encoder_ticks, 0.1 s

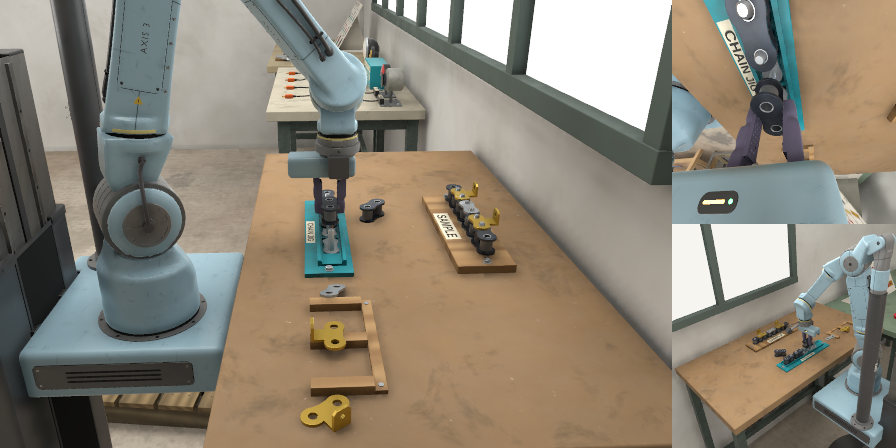R joints -26 6 -13 136 -9 45 88, 358 69 69, 0 0 -100, 100 2 0, 24. Torso joints 461. Camera 316 -816 422, 4 92 -40, 100 -5 0
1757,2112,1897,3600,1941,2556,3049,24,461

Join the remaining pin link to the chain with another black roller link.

1759,2120,1897,3605,1949,2541,3049,15,461
